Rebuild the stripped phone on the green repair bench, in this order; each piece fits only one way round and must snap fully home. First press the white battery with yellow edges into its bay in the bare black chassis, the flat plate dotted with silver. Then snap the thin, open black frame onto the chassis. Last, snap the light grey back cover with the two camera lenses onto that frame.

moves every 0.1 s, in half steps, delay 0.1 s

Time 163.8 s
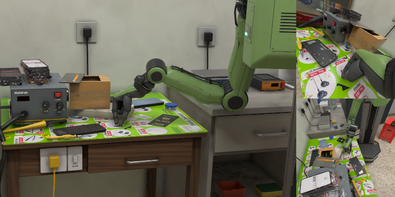C514 R482626656484597481422499563000t515537625i516557626m506544574r490540566e580601661

hold
hold
R498502500502498498500
R496502499505496495500
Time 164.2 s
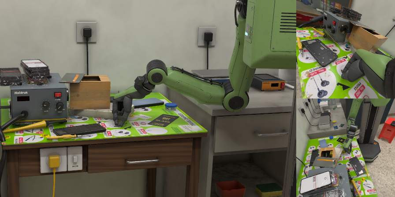C514 R482626656484597481422499563000t515537625i516557626m506544574r490540566e580601661

R494502499510488492500
R494502497514480490500
R496502497516478491500
R496502497516476491500
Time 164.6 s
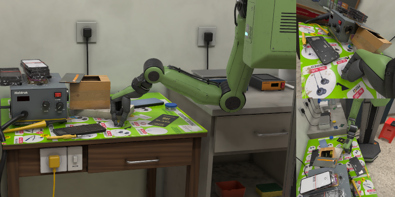C514 R481626656490599486417500556000t515537625i516557626m506544574r490540566e577601659

R496502497516476491500
R499502496516476493500t499501499
R499502496513476494500
R499502496513478494500
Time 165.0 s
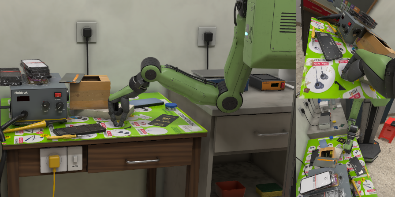C514 R481626656499600498408499539000t515538624i516557626m506544574r490540566e574601658

Rt500499500
R500504498502496498500
R500504498i500499500
Rt500503501i501494500
